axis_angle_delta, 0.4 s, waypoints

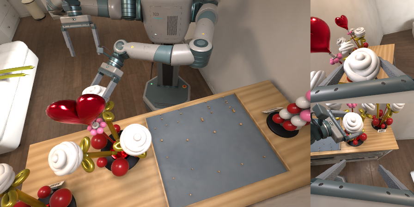R 474 -378 396, 49 9 -87, 18 -98 0, 128. L 712 -258 347, 83 -40 -40, -53 -78 -32, 118. Base. Camera 1026 101 882, -51 -13 -85, -15 99 -6

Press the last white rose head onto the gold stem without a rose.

right position: 0.0 0.1 0.0; gripper: 12.8
left position: 0.2 0.1 -0.6; rotation: -0.78 -0.05 0.63 0.5; gripper: 11.1
base: 0.0 0.0 0.0
